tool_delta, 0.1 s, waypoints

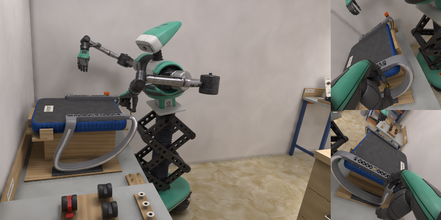R -542 319 1828, 1 100 0, 20 0 -98, 56, tips 15 12 124, 21 82 125, 4 82 125, -13 83 121, -28 84 110. L -140 414 1243, 0 100 -1, 58 -1 -81, 4, tips 17 -30 106, 19 -56 107, 7 -43 70, -10 -41 63, -21 -40 57. Base. Camera 739, 3 30 95, 99 -10 0

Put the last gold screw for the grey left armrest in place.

R500500501500500500501t500500500m500500500r500499500l500500500 L478423495502500501499t500499499i500501500m500500501r500500501l500500500 B500500500
